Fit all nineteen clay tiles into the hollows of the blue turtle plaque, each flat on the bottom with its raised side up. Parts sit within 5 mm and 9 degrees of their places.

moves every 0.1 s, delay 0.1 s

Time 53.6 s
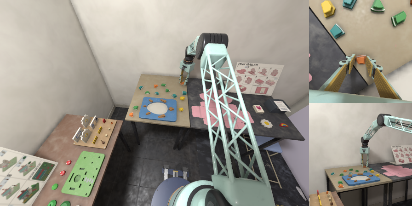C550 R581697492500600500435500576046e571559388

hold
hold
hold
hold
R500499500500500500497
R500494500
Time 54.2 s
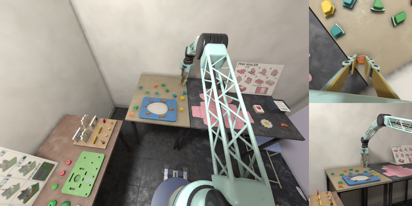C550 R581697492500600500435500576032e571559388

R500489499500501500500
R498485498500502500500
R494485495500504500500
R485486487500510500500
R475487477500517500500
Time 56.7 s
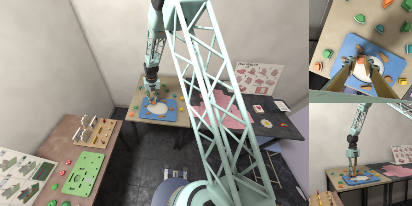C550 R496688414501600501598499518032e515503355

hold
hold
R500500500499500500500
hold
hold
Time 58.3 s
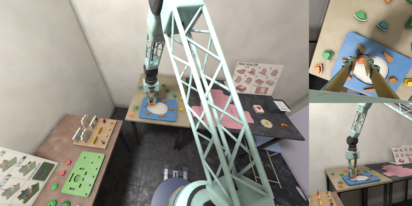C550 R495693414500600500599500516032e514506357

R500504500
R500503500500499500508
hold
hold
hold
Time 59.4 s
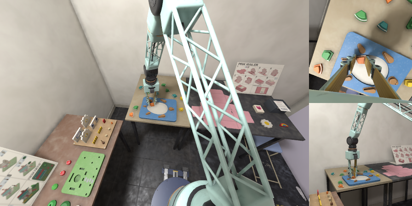C550 R495692414500600500599500517040e514506357

R503487501
R507490504500499500500
R518495510500497500500
R530499516499494500500
R542501522499492500500
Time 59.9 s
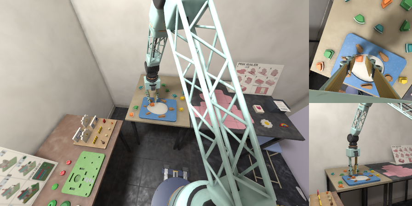C550 R497687415500600501598500518043e517502355

R550503526500491500500
R554503528501490500500
R555503528501490500500
R554504528501490499500
R554505528501490499500
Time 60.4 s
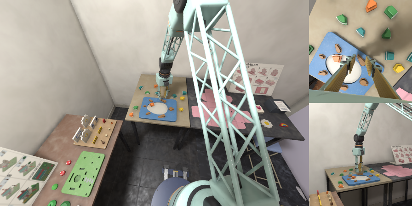C550 R523688429499600499594501535043e535506363

R551506527501490499500
R547506525501491499500
R538505520501493498500
R528505515501495498500
R516503508
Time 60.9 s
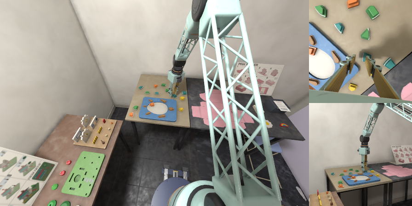C550 R548691442499600499587502550043e551514369

R507503504502499499500
hold
hold
R500500500500500499500
R500500500
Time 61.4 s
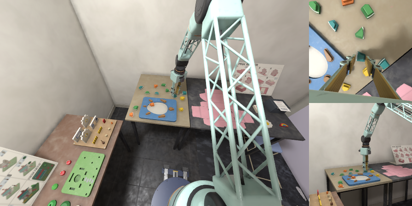C550 R553692445499600500585500552043e554515370

hold
hold
R500504500
R501509500
R501512500
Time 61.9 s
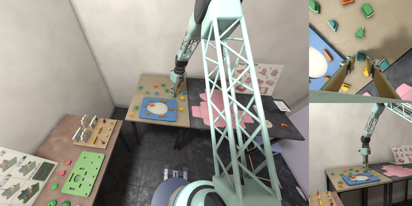C550 R553693445500600500585500552043e554516370

R500511500
R500508500
R500505500500500500483
R500502500
hold
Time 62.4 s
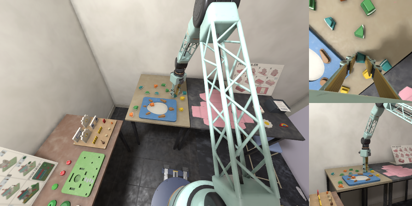C550 R553697445500600500585500552042e554519372

hold
hold
R500495500
R500489500500500500496
R498484499500502500500
R495484497500506500500
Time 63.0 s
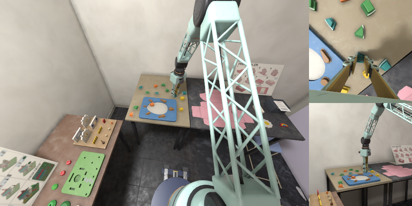C550 R553696445500600500585500552028e554518371

R488486492500514500500
R480488487500524500500
R473491484500531500500
R469493482499536500500
R468496481499537500500
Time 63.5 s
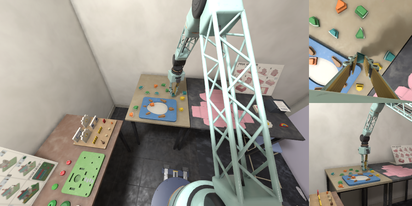C550 R545688440500600501597500522028e549510367

R469497481499537501500
R469496481499537501500
R470497480499537501500
R469497481499537501500
R469499481499537501500
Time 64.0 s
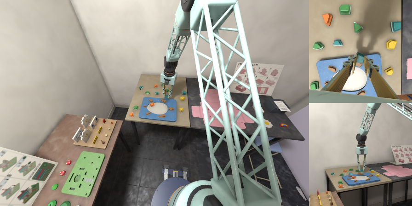C550 R529686430501600501590500457028e538505362

R469501481499537501500
R470504481499537501500
R470504482500536501500
R472505483500533501500
R477505486499527501500
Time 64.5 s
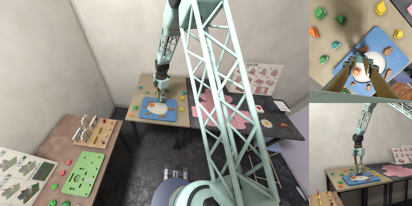C550 R513687420501600501543500410028e527503358

R484504490499519501500
R492503495499510501500
R497501498500504501500
hold
hold
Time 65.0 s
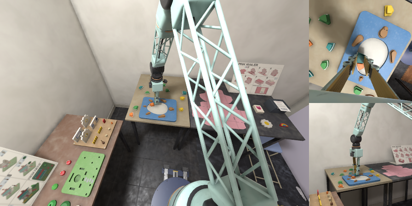C550 R506689415500600500515500401028e522503357

hold
R500501500
R500503500500501500500
R499505500
R499506500
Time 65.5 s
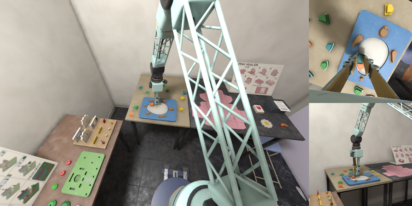C550 R506690415500600500514500401028e522503357

R500505500
R500504500
R500504500
R500504500
R500504500
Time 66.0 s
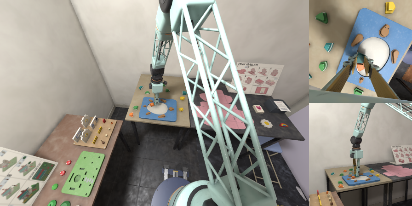C550 R505692415500600500514500401028e521505359

R500504500
R500504500
R500503500
R500502500500500500510
R500501500500500500508
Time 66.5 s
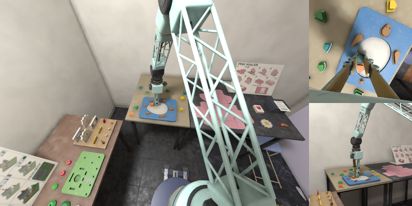C550 R505694415500600500514500401028e521506360

hold
hold
hold
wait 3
R500496500
R500491500
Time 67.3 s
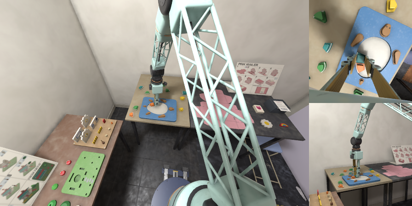C550 R505694415500600500514500401037e521507360

R500486500
R500485501500500500538
R500486503500498500500
R500490508499495500500
R500496521499487499500
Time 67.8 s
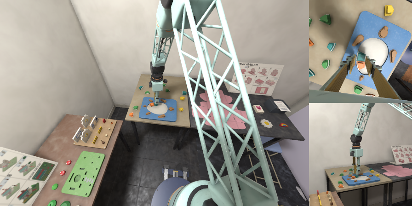C550 R505687416500600501516501401048e522502357

R500500536500479499500
R500502550500470500500
R500502559500465500500
R500503564501462501500
R499504565502461501500
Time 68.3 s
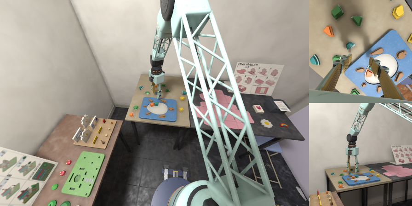C550 R505687439500600498559498420075e523511364

R500505565502461501500
R500506565503462500500
R500507562503463500500
R500506556503466501500
R499507546503473501500
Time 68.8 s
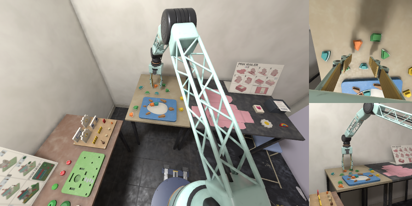C550 R505689471501600497597499476075e525535377

R500506534503481501500
R499505520504489500500
R500503510503495500500
R499501504503498500500
hold
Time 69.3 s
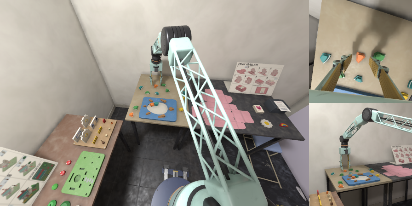C550 R505692484500600499600500502075e525551383

hold
hold
R500500500500500500467
R500501500
R500504499
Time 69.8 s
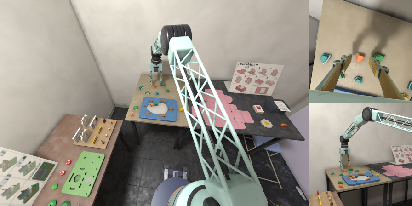C550 R505692484500600500600500502073e525550383

R500506499
R500509500
R500510500
R500510500
R500507500
